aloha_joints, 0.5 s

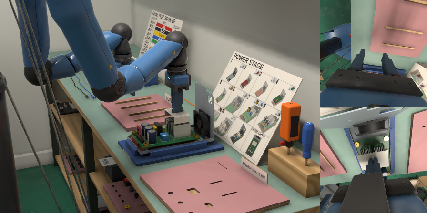R joints -30 18 90 0 -108 30, 477 13 137, 0 0 -100, -1 -100 0, 3. L joints 7 -8 122 0 -113 -97, 368 251 137, 0 0 -100, 100 0 0, 50. Torso joints 729. Base. Camera -138 -1462 704, 33 88 -33, 93 -36 -3
[0.124, -0.145, 2.121, -0.001, -1.977, -1.694, 0.53, -0.522, 0.308, 1.573, 0.001, -1.883, 0.530, 0.03, 0.729, 0.000, 0.000, 0.000]

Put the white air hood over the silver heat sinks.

[0.124, -0.145, 2.121, -0.001, -1.977, -1.694, 0.53, -0.521, 0.303, 1.545, 0.000, -1.850, 0.529, 0.00, 0.729, 0.000, 0.000, 0.000]
